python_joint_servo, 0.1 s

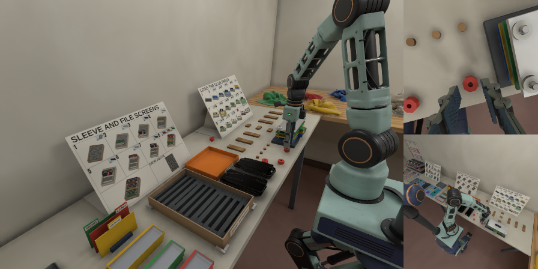R joints 24 13 -22 127 8 40 -51, 294 -256 876, 1 -1 -100, -1 -100 1, 36. Torso joints 280. Base. Camera 81 680 1360, 55 -71 -44, -80 -59 -5
arm.servo_j([0.416, 0.233, -0.387, 2.214, 0.134, 0.706, -0.889])
arm.gripper.move(0.036)
torso.move(0.280)
base.move(0.000, 0.000, 0.000)

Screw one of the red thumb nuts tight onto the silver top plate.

arm.servo_j([0.427, 0.271, -0.375, 2.225, 0.159, 0.661, -0.908])
